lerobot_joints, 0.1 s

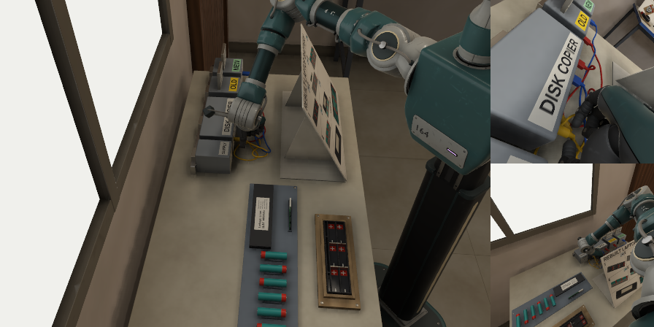R joints 33 90 -78 111 -121 84 -12, 230 -498 32, 1 -1 -100, -70 -72 0, 9, tips 18 30 107, 18 63 108, 6 43 74, -10 41 64, -22 40 57. Torso joints 741. Base. Camera 826 384 1012, -39 -58 -71, -83 56 1
{"j1.pos": 32.6, "j2.pos": 89.9, "j3.pos": -77.9, "j4.pos": 111.2, "j5.pos": -120.8, "j6.pos": 84.2, "j7.pos": -11.9, "grip.pos": 9, "thumb_x.pos": 17.6, "thumb_y.pos": 29.9, "thumb_z.pos": 106.9, "index_x.pos": 18.0, "index_y.pos": 63.5, "index_z.pos": 107.8, "middle_x.pos": 6.2, "middle_y.pos": 43.4, "middle_z.pos": 74.1, "ring_x.pos": -10.1, "ring_y.pos": 40.6, "ring_z.pos": 64.5, "little_x.pos": -22.0, "little_y.pos": 40.0, "little_z.pos": 57.4, "t1.pos": 740.5, "forward.pos": 0.0, "left.pos": 0.0, "turn_left.pos": 0.0}

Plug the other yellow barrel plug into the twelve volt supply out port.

{"j1.pos": 32.8, "j2.pos": 90.7, "j3.pos": -77.7, "j4.pos": 112.2, "j5.pos": -120.6, "j6.pos": 84.6, "j7.pos": -11.9, "grip.pos": 8, "thumb_x.pos": 17.6, "thumb_y.pos": 30.9, "thumb_z.pos": 106.9, "index_x.pos": 17.8, "index_y.pos": 63.2, "index_z.pos": 107.8, "middle_x.pos": 5.7, "middle_y.pos": 43.5, "middle_z.pos": 73.6, "ring_x.pos": -10.1, "ring_y.pos": 40.6, "ring_z.pos": 65.6, "little_x.pos": -21.5, "little_y.pos": 40.2, "little_z.pos": 58.4, "t1.pos": 740.6, "forward.pos": 0.0, "left.pos": 0.0, "turn_left.pos": 0.0}
